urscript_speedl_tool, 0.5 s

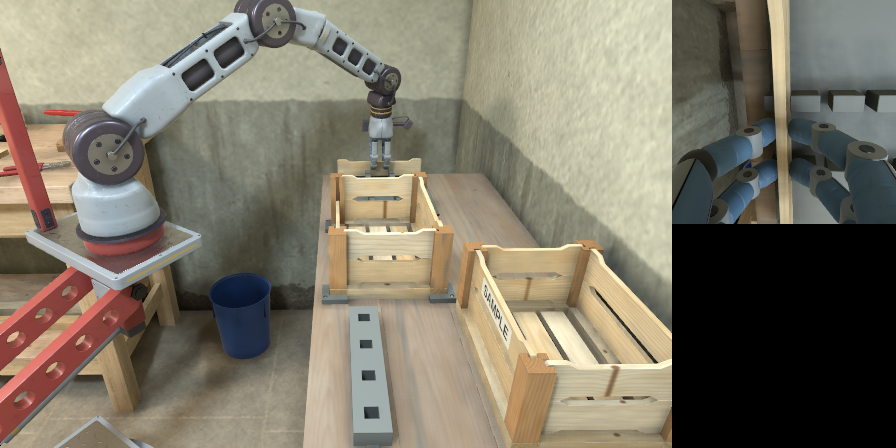R 123 476 1320, 0 99 11, 0 11 -99, 6, tips 18 -11 147, 18 11 147, -18 11 147, -18 -11 147. Base. Camera 522, -1 46 89, 100 1 0

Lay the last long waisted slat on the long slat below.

speedl(in_tool([0.000, -0.003, -0.031, 0.00, 0.00, 0.00]), a=5)
rq_move(255)
set_thumb([0.000, 0.019, -0.009])
set_index([0.000, -0.024, -0.013])
set_middle([0.000, -0.025, -0.014])
set_ring([0.000, 0.025, -0.012])
set_base([0.000, 0.000, 0.000])
